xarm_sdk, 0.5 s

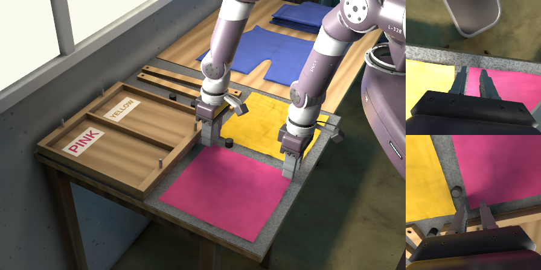R 457 -276 29, 3 4 -100, 58 82 5, 31. L 266 -146 26, 3 4 -100, 58 81 5, 31. Base. Camera 578 713 849, -8 -77 -63, -100 8 2
right.set_servo_cartesian([457.1, -276.2, 28.9, 177.2, 0.1, 144.7])
right.set_gripper_position(282)
left.set_servo_cartesian([266.4, -145.6, 26.3, 177.2, 0.0, 144.3])
left.set_gripper_position(282)
base.move(0.0, 0.0, 0.0)

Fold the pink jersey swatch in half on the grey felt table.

right.set_servo_cartesian([457.0, -275.4, 19.5, 177.0, 0.3, 144.7])
left.set_servo_cartesian([266.6, -145.8, 16.6, 177.2, 0.1, 144.6])
base.move(0.0, 0.1, 0.0)
